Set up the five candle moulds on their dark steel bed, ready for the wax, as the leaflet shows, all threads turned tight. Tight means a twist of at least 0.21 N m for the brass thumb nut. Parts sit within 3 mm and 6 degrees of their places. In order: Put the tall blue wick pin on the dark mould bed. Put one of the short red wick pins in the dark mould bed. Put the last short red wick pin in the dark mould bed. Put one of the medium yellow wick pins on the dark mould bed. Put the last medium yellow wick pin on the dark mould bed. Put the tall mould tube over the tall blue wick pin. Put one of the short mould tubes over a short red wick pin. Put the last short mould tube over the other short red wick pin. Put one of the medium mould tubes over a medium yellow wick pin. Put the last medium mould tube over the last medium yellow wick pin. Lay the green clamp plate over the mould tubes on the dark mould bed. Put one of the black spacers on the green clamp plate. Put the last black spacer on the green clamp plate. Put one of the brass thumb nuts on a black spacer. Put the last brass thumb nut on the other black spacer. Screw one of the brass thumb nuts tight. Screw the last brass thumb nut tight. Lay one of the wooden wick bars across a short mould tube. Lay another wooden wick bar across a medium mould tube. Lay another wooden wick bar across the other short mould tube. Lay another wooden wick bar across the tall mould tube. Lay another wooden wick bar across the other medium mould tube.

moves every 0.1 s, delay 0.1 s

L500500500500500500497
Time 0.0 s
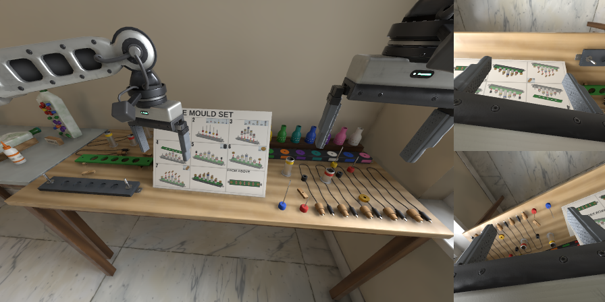C535 R554537302500600500405500531110e603493250 L462559330500600500405500531110e397515300

R503503499 L505501500
R508509497500501500500 L513502500500499500486
R516518494500502500500 L528503501500497500500
R524527492500503500500 L545504502500496500474
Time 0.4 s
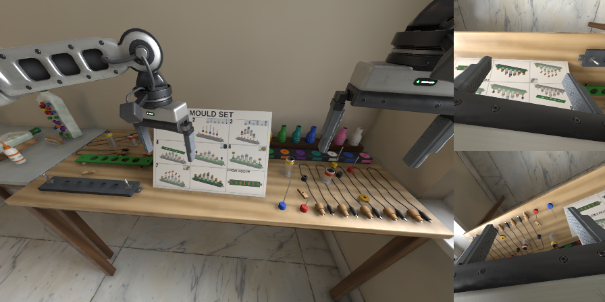C535 R556540301500600500405500532110e605495249 L466560330500600500405500530102e399515302

R530534490500503500500 L557506502500495500500
R533537489500504500500 L563507502500494500488e553486525
R533537488500504500500 L564507502500494499500e557488521
R532536488500504500500 L564506502500494499489e559493517
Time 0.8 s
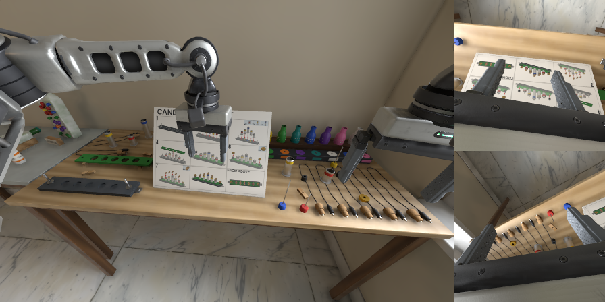C535 R569555296500600500407500537110e614503242 L491563331499600500403499522072e418510312

R531535488500503500500 L565507502500494499500e561498513
R531534489500503500500 L565507502501495500488e563501508
R525528491500503500500 L565507502501495500500e564503502
R517519494500502500500 L565506503500494499491
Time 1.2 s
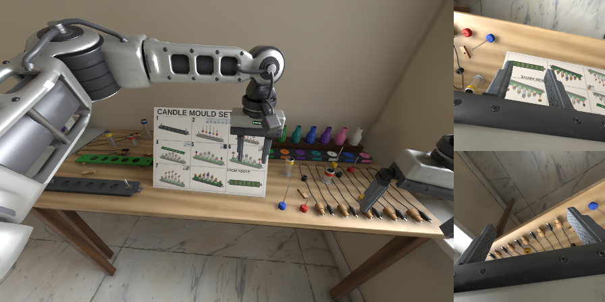C535 R583571291500600500409500542110e622513232 L520566331499600500401499514049e446508318

R509510497 L560511503500494499500
L552517502501495499500
L535520502
L514520502
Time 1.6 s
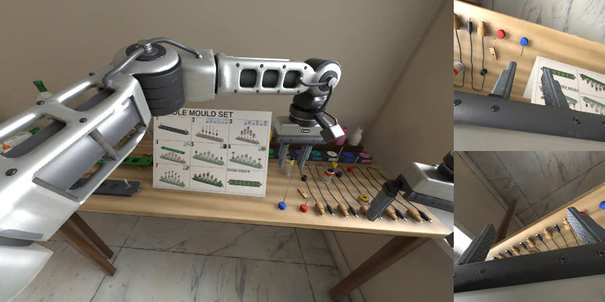C535 R586575290500600500410500543110e624517228 L545571331499600499400499506040e473513315

L502514502
L499506501
hold
hold
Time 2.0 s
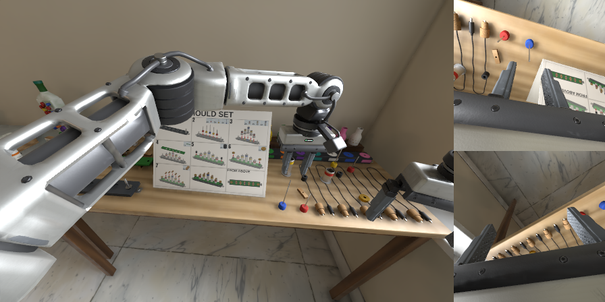C535 R586574290500600500410500543110e624517228 L546576332500600500400500506040e477517314

L500501500500499500493
L500506500
L500512500500500500494
L500520500
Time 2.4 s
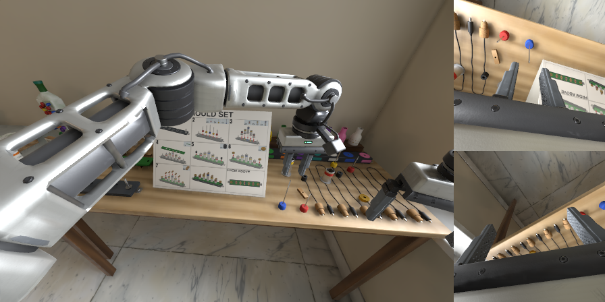C535 R586574290500600500410500543110e624517228 L546578332500600500400500505027e476517315

L500526500
L499526500
L500521500
L500514500
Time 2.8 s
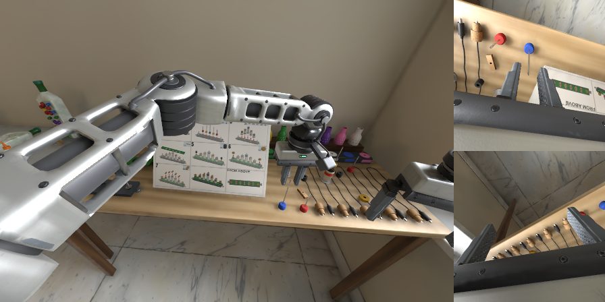C535 R586574290500600500410500543110e624517228 L546589332500600500400500505027e477522316

L500509500
hold
L500501500
L500500500500500500473
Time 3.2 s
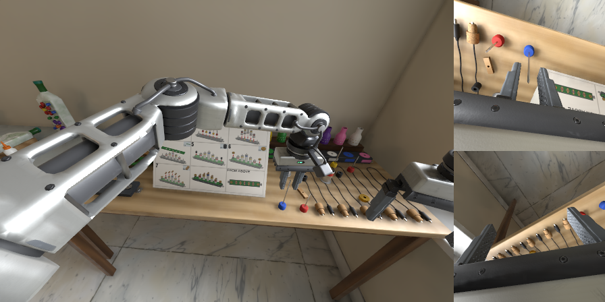C535 R586574290500600500410500543110e624517228 L546592332500600500400500505027e477525316

hold
hold
hold
hold
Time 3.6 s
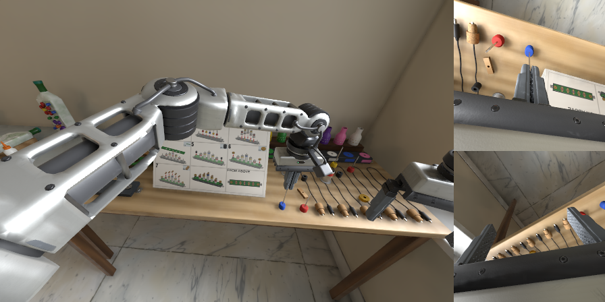C535 R586574290500600500410500543110e624517228 L546592332500600500400500505002e477525316

hold
R505500507500504500493 L500491500
R512500516500508500475 L499480500
R520500529500514500500e494494516 L495466501500499500500
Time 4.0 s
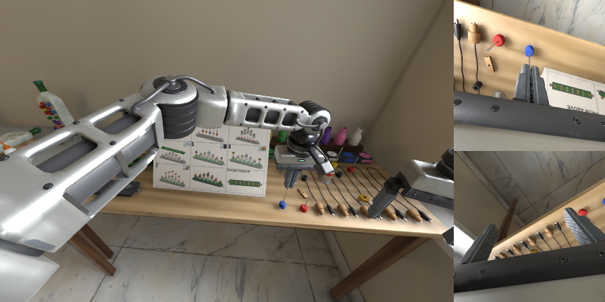C535 R588574292500600500412500547089e624517229 L546589332500600500400500505001e477524316

R526500540500519500480 L488456501500497500500e487472499
R530500545500521500500 L472459504500493500500
R531500545500521499482 L455469506499489500500
R530500545500521499500 L443483507499486500500
